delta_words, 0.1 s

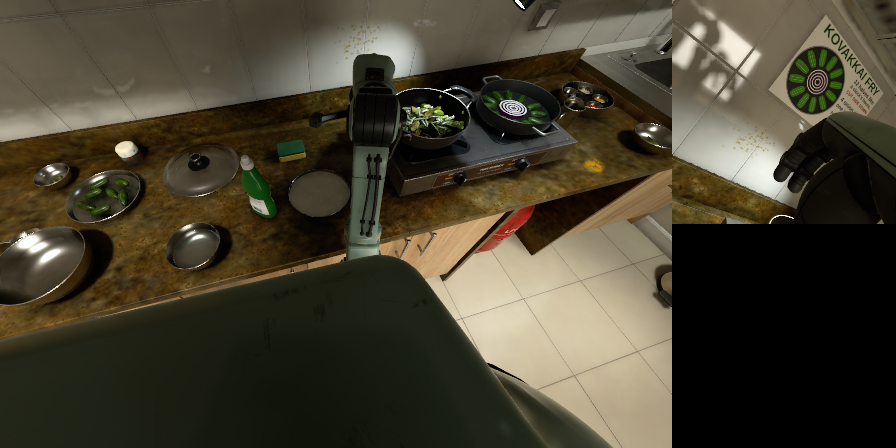R 65 363 575, 7 81 58, 10 -59 80, 50, tips 20 21 149, 30 91 150, 8 91 150, -13 49 80. Base. Head 76 58. Camera 1526, 0 85 53, 100 0 0

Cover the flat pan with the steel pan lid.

R right 1 open 1t500501500i501501501m500500500r500500500 B447500491
